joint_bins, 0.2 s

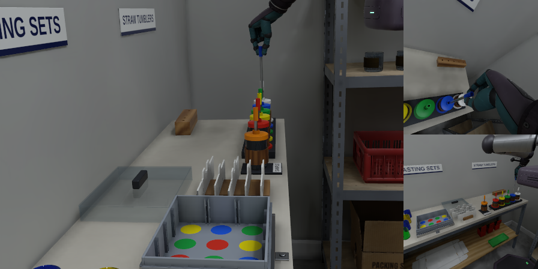R joints -27 88 -81 124 129 66 -72, 427 -240 265, 0 0 -100, 81 -59 0, 1, tips 15 35 125, 16 57 126, 6 45 66, -10 42 58, -22 41 53. Torso joints 899. Base. Camera 373 1251 385, 16 -95 -25, -99 -16 -5

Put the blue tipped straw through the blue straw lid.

129 129 130 128 131 129 127 1 128 128 128 128 128 128 128 128 128 128 128 128 128 128 128 128 128 128 128
